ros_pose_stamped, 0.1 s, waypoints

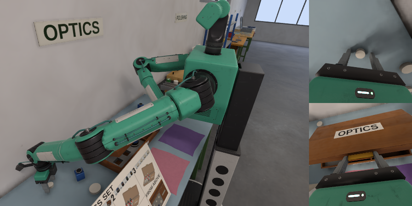R 351 63 154, 64 -10 -76, -16 -99 0, 80. L 676 474 17, 0 -1 -100, 43 -90 1, 60. Base. Camera 46 898 829, 25 -84 -48, -95 -32 6
right_pose: {position: {x: 0.3507, y: 0.0626, z: 0.1542}, orientation: {x: 0.935, y: -0.073, z: 0.345, w: 0.026}}
right_gripper: {position: 0.0798}
left_pose: {position: {x: 0.6761, y: 0.4740, z: 0.0166}, orientation: {x: 0.976, y: 0.219, z: -0.002, w: 0.005}}
left_gripper: {position: 0.0601}
base: {forward: 0.0000, left: 0.0000, turn_left: 0.000}

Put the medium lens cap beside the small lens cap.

right_pose: {position: {x: 0.3501, y: 0.0624, z: 0.1563}, orientation: {x: 0.936, y: -0.074, z: 0.343, w: 0.025}}
right_gripper: {position: 0.0697}
left_pose: {position: {x: 0.6718, y: 0.4235, z: 0.0594}, orientation: {x: 0.976, y: 0.217, z: 0.001, w: 0.004}}
base: {forward: 0.0005, left: 0.0000, turn_left: 0.001}
